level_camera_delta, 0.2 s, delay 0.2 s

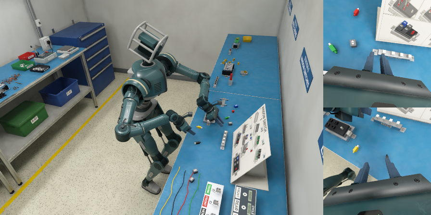R 129 1007 1117, 59 78 21, 34 0 -94, 47. L 341 1032 1201, 62 74 -27, -39 -1 -92, 19. Base. Camera 1101, -4 59 81, 100 6 0

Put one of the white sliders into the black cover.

R482509473500510500500 L500510469500496500500 B500500500
